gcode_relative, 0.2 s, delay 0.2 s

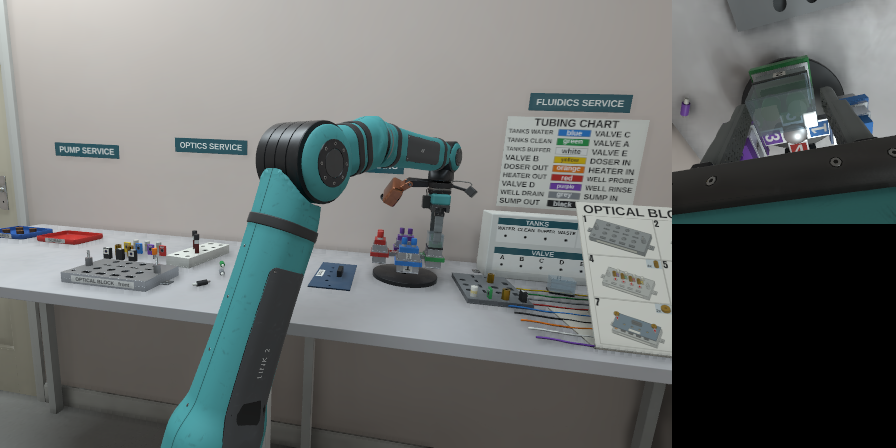R 573 -554 134, -1 0 -100, -96 29 1, 71. Base. Camera -320 -126 312, 97 -15 -17, -14 -99 5

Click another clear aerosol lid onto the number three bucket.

G91 G1 X2.2 Y6.2 Z25.4 A-0.1 B0.0 C-0.2 S71.0
